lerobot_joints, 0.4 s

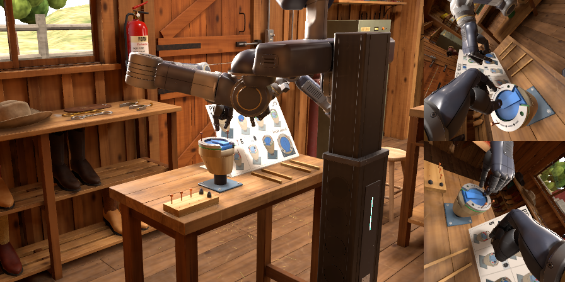R joints 66 53 -65 128 64 -87 -1, 405 -166 1012, 14 0 -99, 71 70 10, 0, tips 21 44 80, 18 48 125, 7 44 74, -10 40 66, -22 39 60. L joints 35 102 -94 103 112 -44 -32, 425 -15 1022, 16 -5 -99, 2 100 -5, 11, tips 15 -28 125, 15 -65 125, 6 -43 74, -10 -41 65, -22 -40 58. Torso joints 578. Base. Camera -748 1137 1394, 71 -66 -25, -69 -73 -1
{"right_j1.pos": 65.5, "right_j2.pos": 53.4, "right_j3.pos": -64.6, "right_j4.pos": 128.0, "right_j5.pos": 64.2, "right_j6.pos": -87.0, "right_j7.pos": -1.3, "right_grip.pos": 0, "right_thumb_x.pos": 21.2, "right_thumb_y.pos": 44.3, "right_thumb_z.pos": 80.2, "right_index_x.pos": 17.6, "right_index_y.pos": 48.3, "right_index_z.pos": 124.7, "right_middle_x.pos": 6.6, "right_middle_y.pos": 44.0, "right_middle_z.pos": 74.0, "right_ring_x.pos": -10.3, "right_ring_y.pos": 40.0, "right_ring_z.pos": 66.4, "right_little_x.pos": -22.4, "right_little_y.pos": 38.8, "right_little_z.pos": 59.5, "left_j1.pos": 34.5, "left_j2.pos": 101.9, "left_j3.pos": -93.9, "left_j4.pos": 103.1, "left_j5.pos": 112.2, "left_j6.pos": -44.2, "left_j7.pos": -32.2, "left_grip.pos": 12, "left_thumb_x.pos": 14.9, "left_thumb_y.pos": -28.0, "left_thumb_z.pos": 124.9, "left_index_x.pos": 15.2, "left_index_y.pos": -65.2, "left_index_z.pos": 125.4, "left_middle_x.pos": 5.8, "left_middle_y.pos": -43.0, "left_middle_z.pos": 74.3, "left_ring_x.pos": -9.7, "left_ring_y.pos": -40.8, "left_ring_z.pos": 65.0, "left_little_x.pos": -22.0, "left_little_y.pos": -40.5, "left_little_z.pos": 58.3, "t1.pos": 577.5, "forward.pos": 0.0, "left.pos": 0.0, "turn_left.pos": 0.0}

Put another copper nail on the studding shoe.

{"right_j1.pos": 65.2, "right_j2.pos": 53.8, "right_j3.pos": -64.3, "right_j4.pos": 127.9, "right_j5.pos": 64.5, "right_j6.pos": -87.2, "right_j7.pos": -1.1, "right_grip.pos": 0, "right_thumb_x.pos": 21.1, "right_thumb_y.pos": 44.2, "right_thumb_z.pos": 80.2, "right_index_x.pos": 17.6, "right_index_y.pos": 48.1, "right_index_z.pos": 125.0, "right_middle_x.pos": 6.6, "right_middle_y.pos": 44.0, "right_middle_z.pos": 73.9, "right_ring_x.pos": -10.4, "right_ring_y.pos": 40.0, "right_ring_z.pos": 66.3, "right_little_x.pos": -22.2, "right_little_y.pos": 38.8, "right_little_z.pos": 59.3, "left_j1.pos": 60.8, "left_j2.pos": 97.7, "left_j3.pos": -88.2, "left_j4.pos": 113.6, "left_j5.pos": 119.9, "left_j6.pos": -53.3, "left_j7.pos": -48.9, "left_grip.pos": 12, "left_thumb_x.pos": 15.0, "left_thumb_y.pos": -27.8, "left_thumb_z.pos": 124.9, "left_index_x.pos": 15.0, "left_index_y.pos": -64.9, "left_index_z.pos": 125.3, "left_middle_x.pos": 5.7, "left_middle_y.pos": -43.2, "left_middle_z.pos": 74.6, "left_ring_x.pos": -9.7, "left_ring_y.pos": -40.0, "left_ring_z.pos": 65.7, "left_little_x.pos": -21.0, "left_little_y.pos": -39.4, "left_little_z.pos": 59.2, "t1.pos": 575.6, "forward.pos": -0.2, "left.pos": 0.1, "turn_left.pos": 0.0}
